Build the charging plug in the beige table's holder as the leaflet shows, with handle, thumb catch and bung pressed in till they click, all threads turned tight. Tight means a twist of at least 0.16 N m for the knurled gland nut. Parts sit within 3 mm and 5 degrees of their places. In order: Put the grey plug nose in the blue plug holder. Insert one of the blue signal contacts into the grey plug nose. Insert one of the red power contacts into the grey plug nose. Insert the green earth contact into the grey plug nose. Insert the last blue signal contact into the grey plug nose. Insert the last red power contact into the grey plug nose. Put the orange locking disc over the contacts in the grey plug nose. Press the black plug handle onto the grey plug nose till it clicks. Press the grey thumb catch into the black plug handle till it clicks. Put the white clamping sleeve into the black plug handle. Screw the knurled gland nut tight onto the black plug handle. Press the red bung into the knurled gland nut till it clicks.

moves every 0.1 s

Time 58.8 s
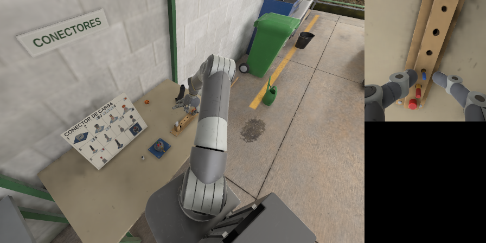C553 R514720439494600503409493541023t500476676i530625657m500522678r470624657e531582367

hold
Rt500505500m500495500
hold
Rt500505500m500495500
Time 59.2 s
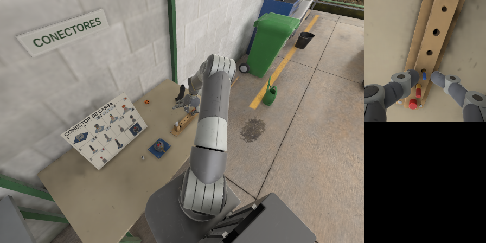C553 R514720439494600503409493541016t500479676i530625657m500518678r470624657e531582367

Rt500505500m500494500
Rt500505500m500495500
Rt500505500m500494500
Rt500505500m500494500
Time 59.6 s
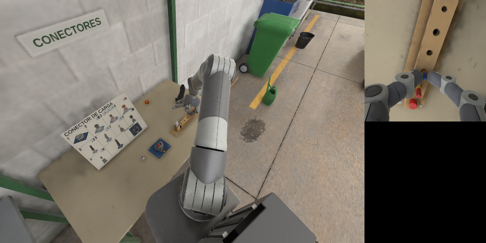C553 R514720438494600503409493541005t500484676i530625657m500512678r470624657e531582367

Rt500505500m500494500
Rt500502499m500497498
Rt500505498i500496503m500492496r500497503
R500500499t500508496i500493506m500487493r500493506
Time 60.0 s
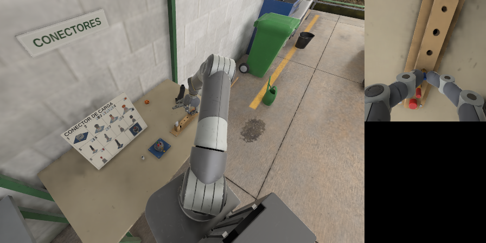C553 R514720438494600503409493541002t500486676i530623659m500511678r470623658e531582367

Rt500509496i500493506m500485493
Rt500510496i500492506r500492506
Rt500509496i500492506r500492506
Ri500492506r500492506
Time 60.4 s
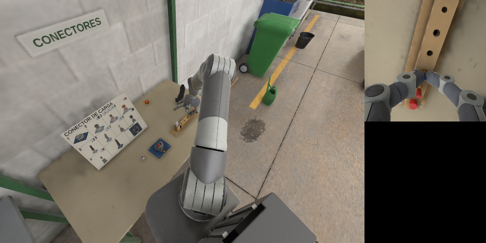C553 R514720438494600503409493541000t500487676i530614666m500510678r470614666e531582367

Ri500492505r500492505
Ri500492505m500485494r500492505
Ri500492505r500492505
Ri500492505r500492505
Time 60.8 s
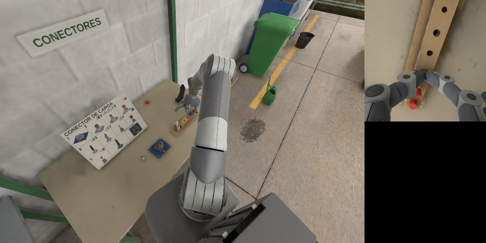C553 R514720438494600503409493541000t500487675i530604672m500510678r470604672e531582367

Ri500492504r500492504
R500496500
R500489500
R499480499i500497501r500496502
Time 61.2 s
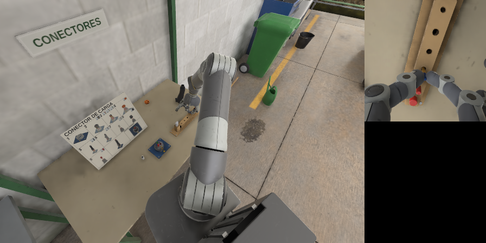C553 R514717438494600503409493541000t500487675i530597675m500510678r470597675e531581366

R498472498
R493466493500502500500
R484464482500503500500
R476467473499505500500e491465480
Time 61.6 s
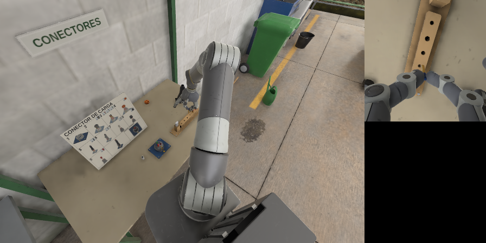C553 R509702433494600504410492544000t500487675i530595676m500510678r470594677e529569360

R470472467499507500500
R469479464499507500500
R467484462499507500500
R467488462499508500500
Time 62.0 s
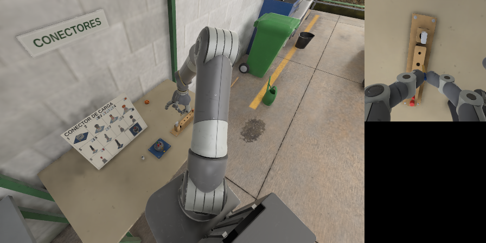C553 R495693417494600504416493554000t500487675i530595676m500510678r470594677e522554350

R468492462499508500500
R468498462500507500500
R468503461500507501500
R469506461499507500500
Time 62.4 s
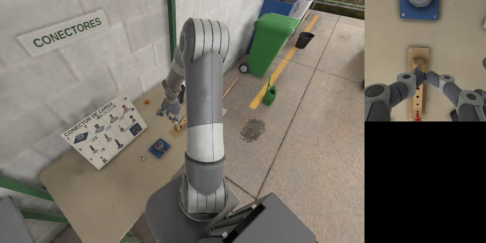C553 R481693399494600505423492564000t500487675i530595676m500510678r470594677e512546342

R470509461499507500500
R470513461499507500500
R470515462500508500500
R472517465500507500500
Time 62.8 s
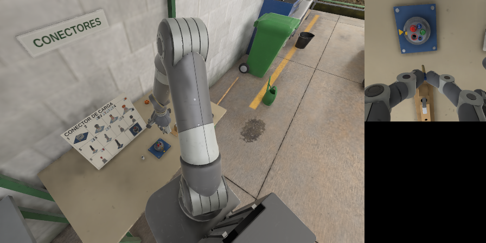C553 R467699382495600506431493572000t500487675i530595676m500510678r470594677e499544337

R477517470500504500500
R484517479500503500500
R492516490
R498512497
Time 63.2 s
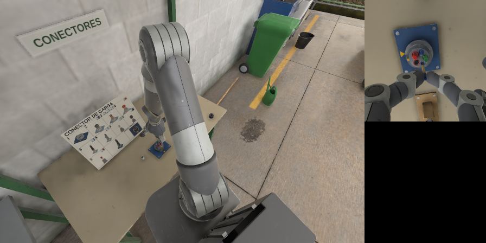C553 R462706374496600506434493575000t500487675i530595676m500510678r470594677e489547337

R500505500
hold
hold
hold
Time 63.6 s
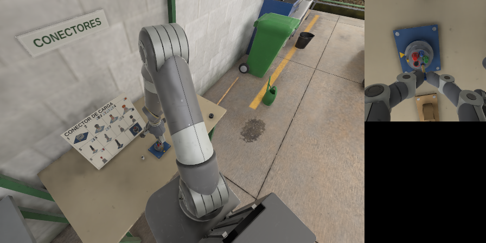C553 R461707374496600506434493575000t500487675i530595676m500510678r470594677e488548338

R501502500500500502500
R501503500501500503500
R501503500
R500504500
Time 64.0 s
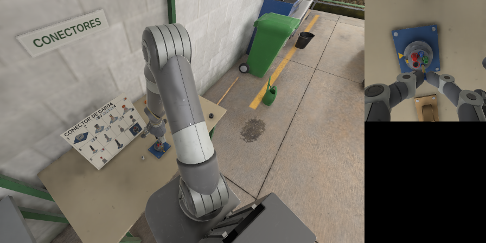C553 R462708374493600507434490575000t500487675i530595676m500510678r470594677e490548339

R500505500
R500505500
R500510500
R500515500
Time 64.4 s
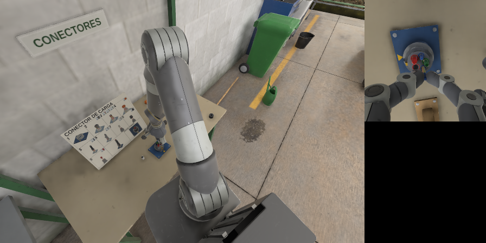C553 R462712374493600507434490575000t500487675i530595676m500510678r470594677e488550341

R500516500
R500512500
R501506500
R500501500
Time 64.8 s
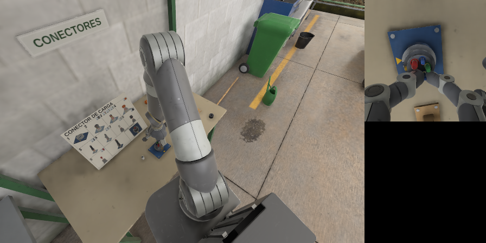C553 R462717374493600507434490575000t500487675i530595676m500510678r470594677e486554344

hold
hold
hold
Rt500506498m500490496
Rt500501499m500498499
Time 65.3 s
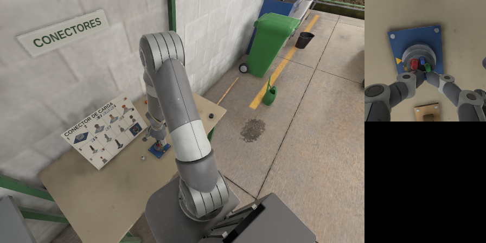C553 R462717374493600507434490575001t500486676i530595676m500510678r470594677e486554344

Rt500499500m500501500
Rt500497500m500502500
Rt500496500m500503500
Rt500494500i500504498m500506500r500504498
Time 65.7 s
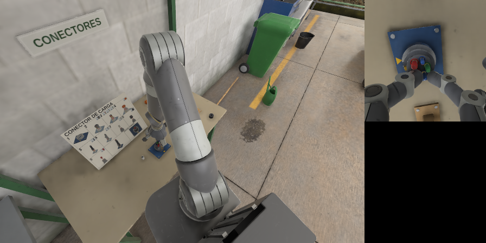C553 R462716374493600507434490575007t500484675i530595676m500513678r470594677e486554344

Rt500489500i500515492m500510500r500517491
Rt500488500i500520488m500508500r500523486
Rt500489500i500519488r500522486
Rt500492501i500516489r500514490
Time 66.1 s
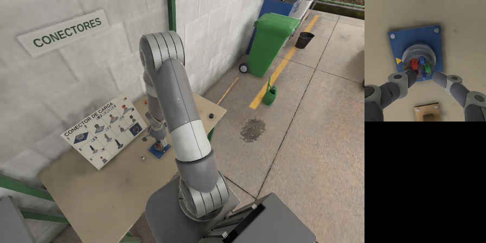C553 R462716374493600507434490575025t500473675i530615664m500522678r470618663e486554344

R500498500r500509493
R500492500i500506495
R501486501t500502500r500503497
R504482504500499500500t500505500i500502498
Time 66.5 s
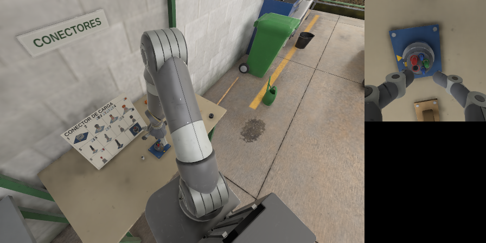C553 R462712375493600507434490575028t500471676i530623658m500522678r470623658e488552342

R509482510500498500500
R517484521500497500500t500504500r500503497
R525487530499494500500
R532489535499493500500
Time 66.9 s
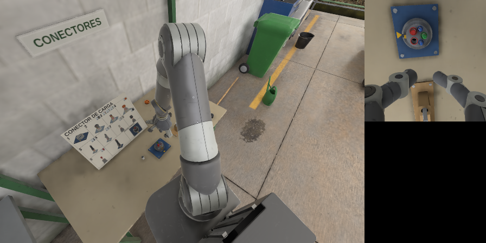C553 R471705385493600506429491570024t500475676i530624657m500522678r470622660e499548342

R535491537500492500500r500504496
R535492538500491499500
R534494539500491499500
R534497539500492500500r500503497
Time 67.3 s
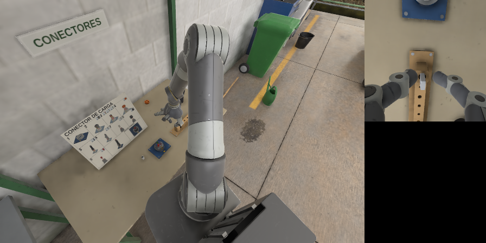C553 R486702402493600505420491559023t500476676i530624657m500522678r470622660e514551347

R534499539500492500500
R532502539500491500500r500503497
R530505540500491499500
R530507540501492499500
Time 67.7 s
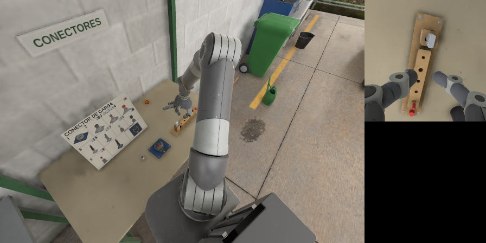C553 R501703420493600503413492548023t500476676i530624657m500522678r470621660e526560354

R530509540501492500500r500503497
R530511540500492500500
R528513539501492499500
R526515536501493499500r500503497
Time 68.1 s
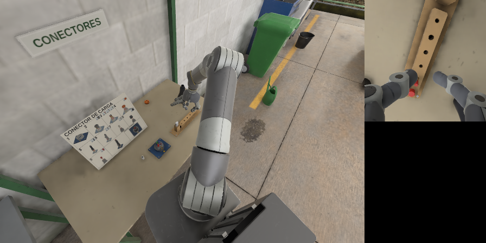C553 R513709437493600502407493536023t500476676i530624657m500522678r470620661e533573362

R523517530501494500500
R516519520501496500500r500503497
R508520510r500503497
R501520503r500503497
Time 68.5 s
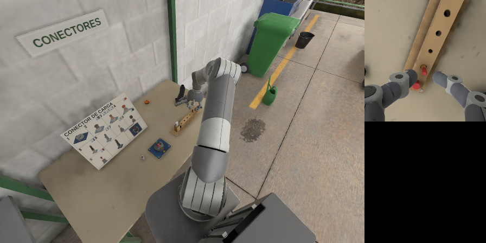C553 R520717445493600502406492532023t500476676i530624657m500522678r470618663e536586367

R499516500r500503497
R500508500r500503497
Rr500504496
hold
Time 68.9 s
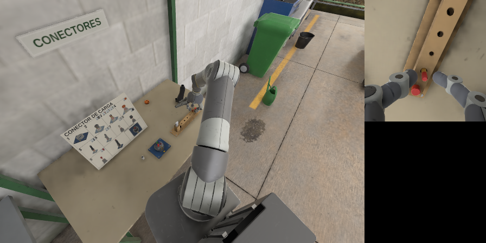C553 R520721445493600502406492532023t500476676i530624657m500522678r470615665e536589368

Rr500506495
Rt500505500m500494500r500509492
Rr500509492
R499500500t500505500m500494500
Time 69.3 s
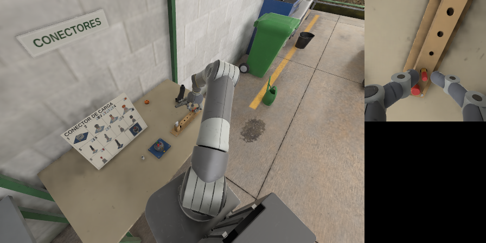C553 R520721445493600502406492532015t500479676i530624657m500518678r470619662e536589368

Rt500505500m500494500
Rt500505500m500494500
Rt500505500m500494500
Rt500505500m500494500
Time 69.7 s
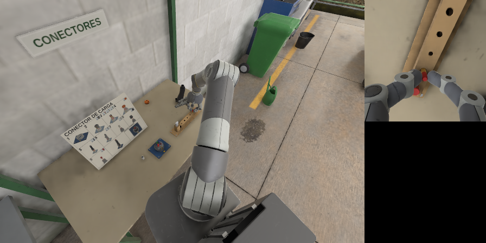C553 R519721445493600502406492532006t500483676i530624657m500513679r470620661e536589368

Rt500502499i500499501m500495498r500504496
Rt500505497i500494505m500489495r500501499
Rt500509496i500493506m500484492r500497502
Ri500492506m500486493r500494505
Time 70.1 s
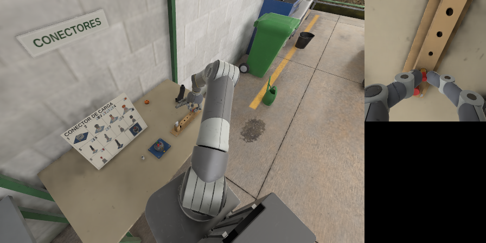C553 R519721445493600502406492532004t500484676i530619662m500511678r470615665e536589368

Rt500510496i500492506m500485493r500494505
Ri500492506r500496503
Ri500492505r500496502
Rt500510496i500492505r500497502
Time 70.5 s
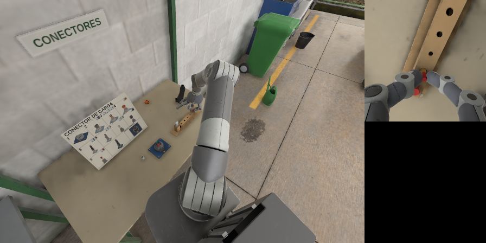C553 R519721445493600502406492532004t500484676i530609668m500511678r470609670e536589368

Ri500492505r500498501
R500497500i500492505r500495503
R500490500i500492505r500496503
R499481499i500493504r500495503
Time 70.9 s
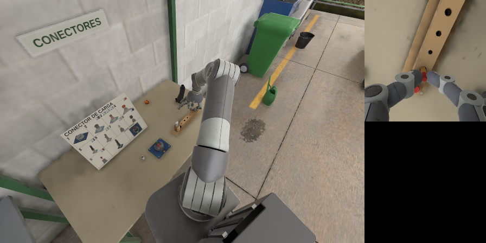C553 R519718445493600502406492532004t500484676i530600674m500511678r470606672e536588367

R498471497500499500500
R494466492500498500500r500501499
R485466480500497500500r500500499e499466484
R476469468499495500500r500499500e496462480
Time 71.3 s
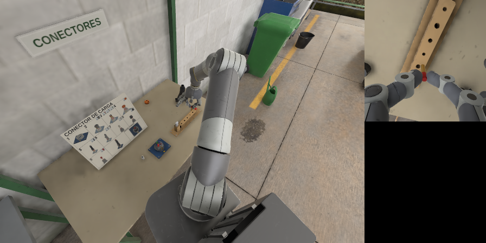C553 R514703439493600503404492528004t500484676i530597676m500511678r470603673e536575362

R471474460499493500500r500497502e493463479
R469480458499491500500r500495503
R468484456499491500500
R468487456499491500500r500499500
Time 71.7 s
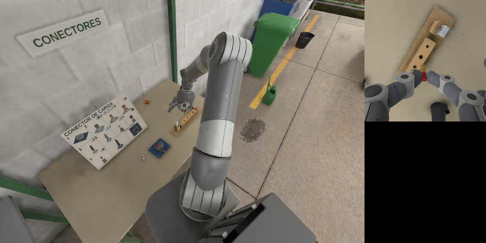C553 R501694420493600502401493516004t500484676i530597676m500511678r470599675e532559352

R468490455499490500500m500486494r500500499
R467493456499491500500r500499500
R467498457499491500500r500497501
R467503458499491500500r500496502
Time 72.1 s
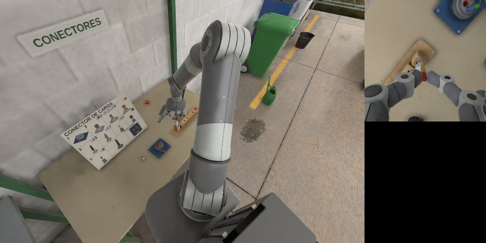C553 R486692400493600500400493501004t500484676i530597676m500511678r470597675e525549345

R467507459500491500500
R467511459500491500500
R467515459499491500500
R468517461499492501500
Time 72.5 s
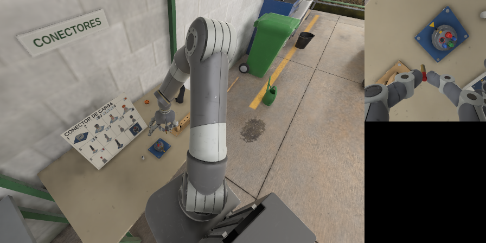C553 R472698382493600499401493487004t500484676i530597676m500511678r470595676e516547343

R472518465500493501500
R478518472500495500500
R488517484
R496514495
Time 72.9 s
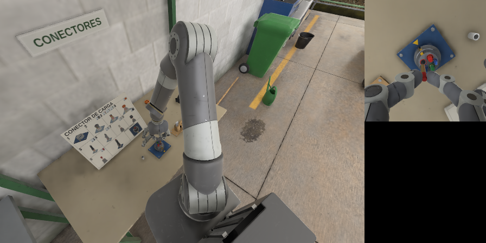C553 R464706372493600499402493482004t500484676i530597676m500511678r470595676e506549344

R499508499
hold
R500500500500499500500
hold
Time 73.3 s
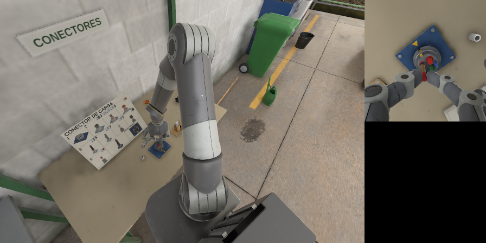C553 R464707372493600499402493481004t500484676i530597676m500511678r470595677e505550346

hold
R501501500499500502500
R501502499499500503500
R501502500499500502500
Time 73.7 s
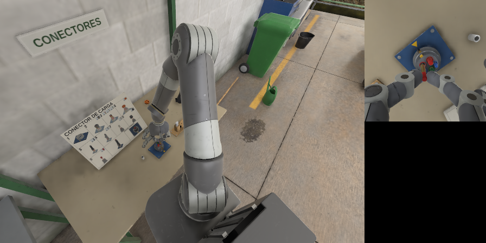C553 R464708371490600498402490481004t500484676i530597676m500511678r470595677e507551346

R500503500
R500504500
R500505500
R500509500
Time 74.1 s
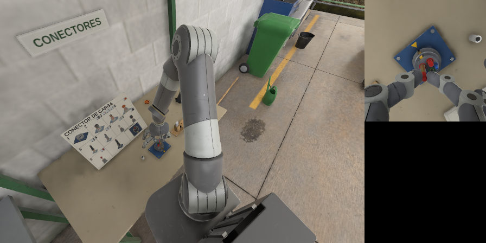C553 R464710372490599497402490481004t500484676i530597676m500511678r470595677e507552348

R500513500
R500509500
hold
hold
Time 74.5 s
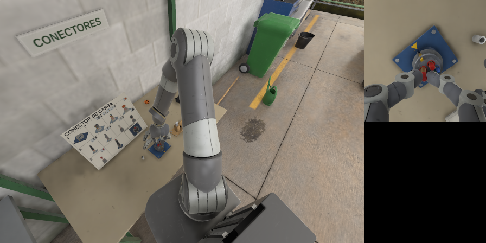C553 R464713372490599497402490481004t500484676i530597676m500511678r470595677e505555350

hold
hold
Rt500505498m500493497
Rt500499500m500499500
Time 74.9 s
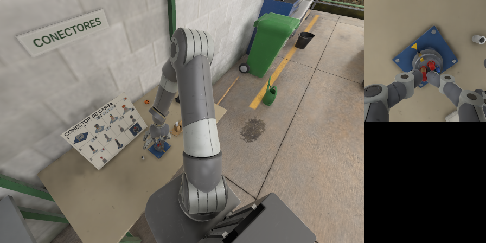C553 R464713372490599497402490481004t500484676i530597676m500512678r470595677e505555350

Rt500498500m500501500
Rt500497500m500502500
Rt500496500m500504500
Rt500492500i500508496m500510500r500509496
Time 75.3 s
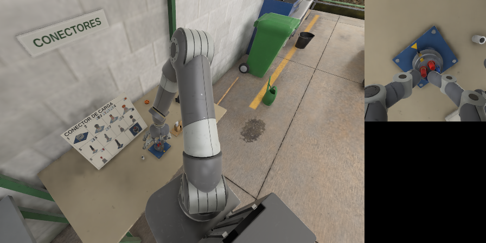C553 R464713371490599497402490481011t500480676i530597676m500515678r470595676e505555350

Rt500494500i500516491r500517491
Rt500497500i500520487m500506500r500521487
Ri500516488r500519487
Ri500510492
